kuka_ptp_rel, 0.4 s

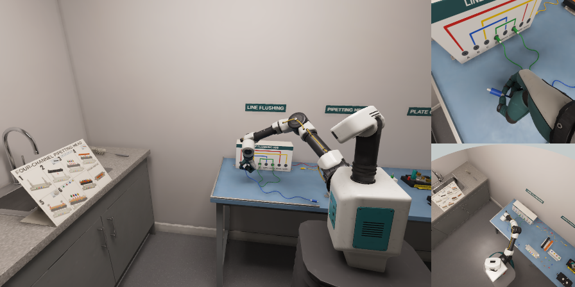R joints -33 128 78 -77 58 -22, 481 -561 91, 54 -10 -84, -71 -59 -38, 0, tips 18 36 106, 19 54 108, 7 44 67, -10 42 60, -21 40 55. Torso joints 275. Base. Camera 326 721 746, 24 -91 -34, -97 -25 0

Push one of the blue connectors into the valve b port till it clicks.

PTP_REL {A1 0.85, A2 -0.23, A3 0.87, A4 -0.82, A5 0.41, A6 0.71}
SET_base({forward 61.4, left -56.0, turn_left -1.54})
